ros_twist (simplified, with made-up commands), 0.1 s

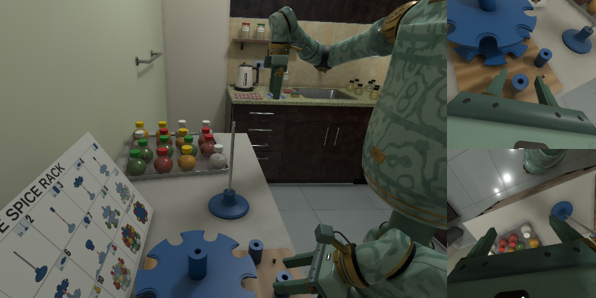R 353 -329 322, 0 0 -100, 0 100 0, 110. L 355 184 62, 70 -32 -64, -42 -91 -1, 58. Base. Camera 476 561 510, 4 -90 -42, -100 -7 4

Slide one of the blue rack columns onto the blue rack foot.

right_twist: {linear: {x: 0.000, y: 0.000, z: 0.000}, angular: {x: 0.00, y: 0.00, z: 0.00}}
right_gripper: {position: 0.110}
left_twist: {linear: {x: -0.003, y: -0.002, z: -0.069}, angular: {x: 0.00, y: 0.00, z: 0.00}}
left_gripper: {position: 0.058}
cmd_vel: {linear: {x: 0.000, y: 0.000}, angular: {z: 0.00}}
